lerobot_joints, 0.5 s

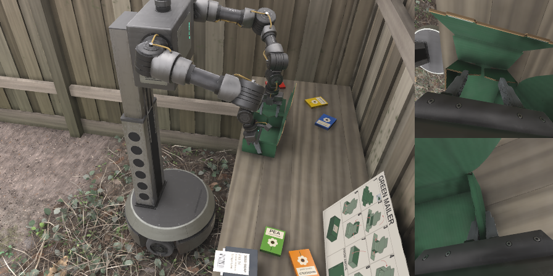R joints 79 8 -125 96 -56 -37 4, 503 -108 830, 38 -4 -92, -11 -99 0, 9. L joints 83 12 -113 84 -65 -5 66, 523 116 884, 1 0 -100, 99 -11 1, 68. Torso joints 839. Base. Camera 503 -1369 1948, -15 75 -65, 98 20 1
{"right_j1.pos": 79.3, "right_j2.pos": 7.8, "right_j3.pos": -125.5, "right_j4.pos": 96.2, "right_j5.pos": -55.7, "right_j6.pos": -36.6, "right_j7.pos": 3.9, "right_grip.pos": 8, "left_j1.pos": 83.0, "left_j2.pos": 12.2, "left_j3.pos": -112.6, "left_j4.pos": 84.0, "left_j5.pos": -65.1, "left_j6.pos": -4.6, "left_j7.pos": 65.9, "left_grip.pos": 62, "t1.pos": 839.2, "forward.pos": 0.0, "left.pos": 0.0, "turn_left.pos": 0.0}

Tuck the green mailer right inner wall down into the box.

{"right_j1.pos": 79.2, "right_j2.pos": 8.4, "right_j3.pos": -125.6, "right_j4.pos": 95.7, "right_j5.pos": -55.0, "right_j6.pos": -35.8, "right_j7.pos": 2.7, "right_grip.pos": 5, "left_j1.pos": 82.2, "left_j2.pos": 11.9, "left_j3.pos": -113.1, "left_j4.pos": 82.8, "left_j5.pos": -64.6, "left_j6.pos": -4.6, "left_j7.pos": 65.2, "left_grip.pos": 63, "t1.pos": 838.5, "forward.pos": 0.0, "left.pos": 0.0, "turn_left.pos": 0.0}
